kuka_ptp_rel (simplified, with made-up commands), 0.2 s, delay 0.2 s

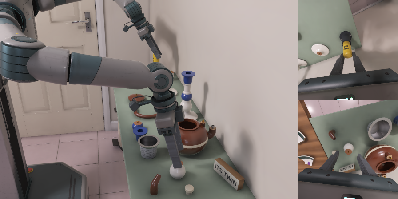R joints 100 73 -111 77 -90 65 -157, 628 -678 81, 25 -8 -97, 31 95 0, 74. L joints 98 28 -104 103 -114 66 -113, 713 77 133, 48 -11 -87, 26 97 3, 33. Torso joints 766. Base. Camera 419 -1376 649, 15 87 -47, 99 -16 1

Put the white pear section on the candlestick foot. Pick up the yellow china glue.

R: PTP_REL {A1 0.03, A2 0.03, A3 0.01, A4 0.07, A5 -0.04, A6 0.02, A7 0.04}
L: PTP_REL {A1 -0.03, A2 0.04, A3 -0.02, A4 -0.02, A5 -0.04, A6 -0.05, A7 -0.03}
L: GRIP(28.3)
